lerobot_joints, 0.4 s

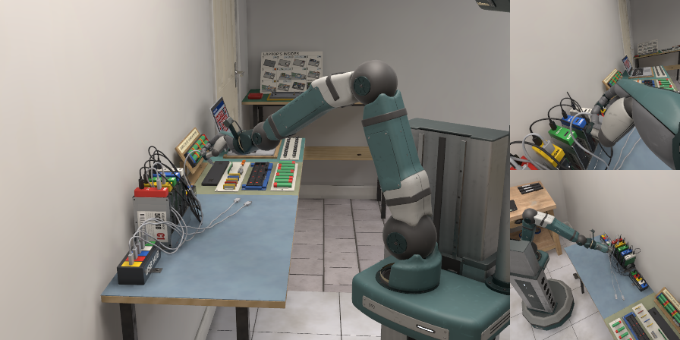R joints 88 11 112 -13 64, 123 -637 238, 57 -64 -52, -69 -71 13, 0, tips 16 39 106, 19 52 109, 7 45 63. Torso joints 494. Base. Camera 1144 645 681, -66 -69 -29, -72 70 -2
{"j1.pos": 87.7, "j2.pos": 11.2, "j3.pos": 112.0, "j4.pos": -13.5, "j5.pos": 64.0, "grip.pos": 0, "thumb_x.pos": 16.1, "thumb_y.pos": 38.5, "thumb_z.pos": 106.4, "index_x.pos": 19.0, "index_y.pos": 52.1, "index_z.pos": 108.9, "middle_x.pos": 6.5, "middle_y.pos": 45.3, "middle_z.pos": 63.2, "t1.pos": 494.1, "forward.pos": 0.0, "left.pos": 0.0, "turn_left.pos": 0.0}

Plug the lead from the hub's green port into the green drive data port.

{"j1.pos": 86.1, "j2.pos": 15.6, "j3.pos": 112.1, "j4.pos": -23.8, "j5.pos": 81.3, "grip.pos": 0, "thumb_x.pos": 18.3, "thumb_y.pos": 46.0, "thumb_z.pos": 102.5, "index_x.pos": 20.1, "index_y.pos": 44.7, "index_z.pos": 104.2, "middle_x.pos": 6.5, "middle_y.pos": 44.8, "middle_z.pos": 63.6, "t1.pos": 494.2, "forward.pos": 0.0, "left.pos": 0.0, "turn_left.pos": 0.0}
